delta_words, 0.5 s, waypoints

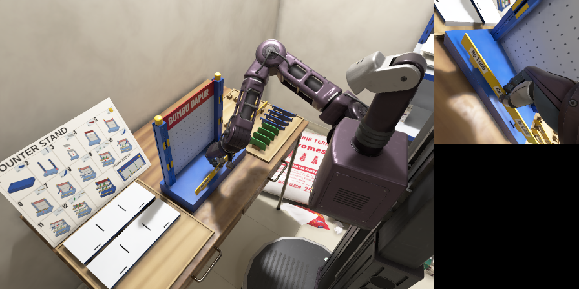R 9 786 659, 21 97 11, -91 15 38, 0, tips 13 33 105, 17 45 106, 3 43 105, -11 39 103, -23 40 92. Base. Camera 873, 0 72 70, 100 0 0

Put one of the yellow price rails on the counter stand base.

R left 2 down 5 away 1 cw 1t500511496i500493498m500498499r500499499l499501500
